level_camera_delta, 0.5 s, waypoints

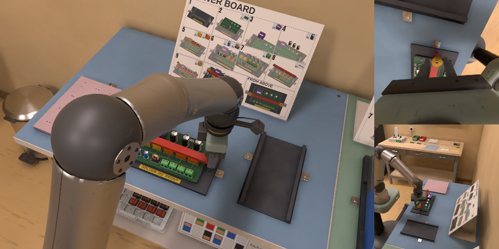R 105 700 493, 0 100 0, -11 0 -99, 35. Base. Camera 760, 4 76 65, 100 -6 0

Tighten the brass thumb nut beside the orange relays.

R501500500500504499465 B500500500
